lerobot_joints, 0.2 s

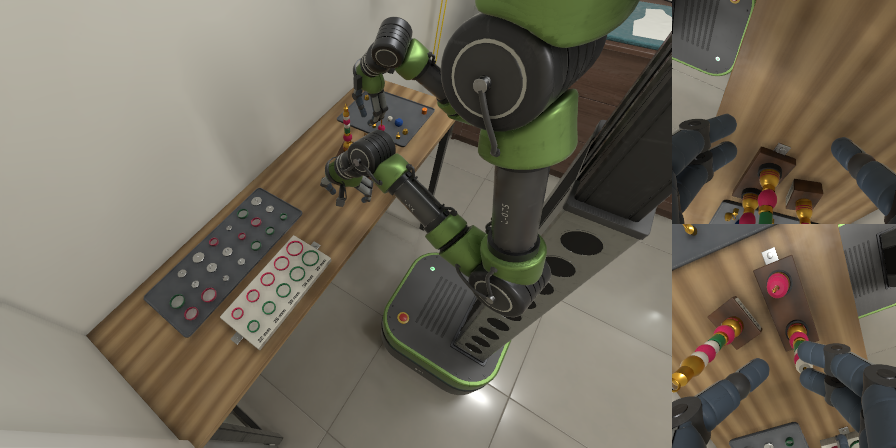R joints -32 3 128 -29 -100 -145, 439 -55 1027, 0 1 -100, -96 28 0, 22, tips 0 -20 145, 12 19 147, -12 19 147. L joints -12 -25 135 -11 -69 -140, 376 145 936, 10 -26 -96, 93 37 0, 71, tips 0 45 145, 12 -43 146, -12 -43 147. Torso joints 683. Base. Camera 29 603 1629, 38 -42 -82, -82 -57 -8
{"right_j1.pos": -32.2, "right_j2.pos": 3.3, "right_j3.pos": 128.1, "right_j4.pos": -28.8, "right_j5.pos": -100.4, "right_j6.pos": -144.8, "right_grip.pos": 17, "right_thumb_x.pos": 0.0, "right_thumb_y.pos": -19.9, "right_thumb_z.pos": 145.4, "right_index_x.pos": 11.5, "right_index_y.pos": 18.7, "right_index_z.pos": 146.6, "right_middle_x.pos": -11.5, "right_middle_y.pos": 19.0, "right_middle_z.pos": 146.7, "left_j1.pos": -12.5, "left_j2.pos": -24.9, "left_j3.pos": 134.9, "left_j4.pos": -11.5, "left_j5.pos": -68.8, "left_j6.pos": -140.1, "left_grip.pos": 56, "left_thumb_x.pos": 0.0, "left_thumb_y.pos": 45.0, "left_thumb_z.pos": 145.3, "left_index_x.pos": 11.5, "left_index_y.pos": -43.5, "left_index_z.pos": 146.4, "left_middle_x.pos": -11.5, "left_middle_y.pos": -43.3, "left_middle_z.pos": 146.9, "t1.pos": 683.3, "forward.pos": 0.0, "left.pos": 0.0, "turn_left.pos": 0.0}

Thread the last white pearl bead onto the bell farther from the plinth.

{"right_j1.pos": -24.9, "right_j2.pos": 2.7, "right_j3.pos": 128.6, "right_j4.pos": -31.9, "right_j5.pos": -102.0, "right_j6.pos": -141.7, "right_grip.pos": 17, "right_thumb_x.pos": 0.0, "right_thumb_y.pos": -19.7, "right_thumb_z.pos": 145.4, "right_index_x.pos": 11.5, "right_index_y.pos": 18.0, "right_index_z.pos": 146.5, "right_middle_x.pos": -11.5, "right_middle_y.pos": 18.3, "right_middle_z.pos": 146.6, "left_j1.pos": -12.5, "left_j2.pos": -24.9, "left_j3.pos": 134.9, "left_j4.pos": -11.5, "left_j5.pos": -68.8, "left_j6.pos": -140.1, "left_grip.pos": 57, "left_thumb_x.pos": 0.0, "left_thumb_y.pos": 44.6, "left_thumb_z.pos": 145.2, "left_index_x.pos": 11.5, "left_index_y.pos": -43.2, "left_index_z.pos": 146.4, "left_middle_x.pos": -11.5, "left_middle_y.pos": -43.2, "left_middle_z.pos": 146.8, "t1.pos": 683.3, "forward.pos": 0.0, "left.pos": 0.0, "turn_left.pos": 0.0}
